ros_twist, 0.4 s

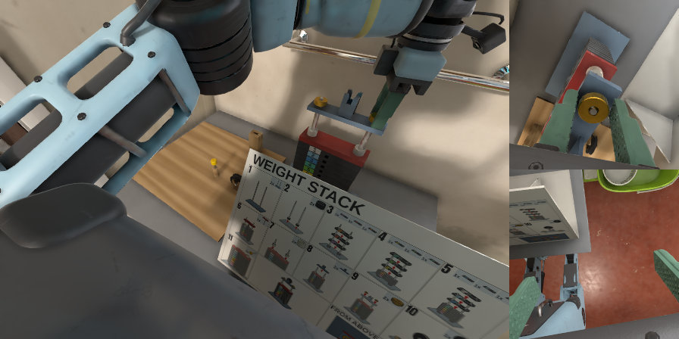R 280 -292 368, 0 0 -100, 0 -100 0, 110. L 571 -30 307, 1 2 -100, -99 -11 -1, 32. Base. Head 27 48. Camera 173 36 515, 60 30 -74, 45 -89 0

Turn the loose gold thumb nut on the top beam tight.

right_twist: {linear: {x: 0.000, y: 0.000, z: 0.000}, angular: {x: 0.00, y: 0.00, z: 0.00}}
right_gripper: {position: 0.110}
left_twist: {linear: {x: 0.000, y: 0.000, z: 0.000}, angular: {x: 0.00, y: 0.00, z: 0.00}}
left_gripper: {position: 0.000}
cmd_vel: {linear: {x: 0.000, y: 0.000}, angular: {z: 0.000}}
head: {pan: 0.00, tilt: 0.00}
